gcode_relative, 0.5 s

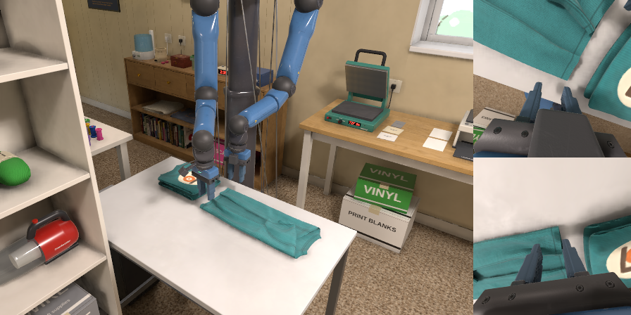R 440 -297 67, -2 4 -100, -85 -53 0, 36. L 354 -158 69, 4 -3 -100, -64 -77 0, 36. Base. Camera 1549 -511 823, -85 25 -47, 27 96 2

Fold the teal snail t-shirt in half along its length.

T1 G91 G1 X1.4 Y-12.8 Z-9.4 A0.2 B0.3 C2.7 S36.4
T2 G91 G1 X1.5 Y-29.5 Z-11.1 A0.1 B-0.1 C-14.1 S36.4
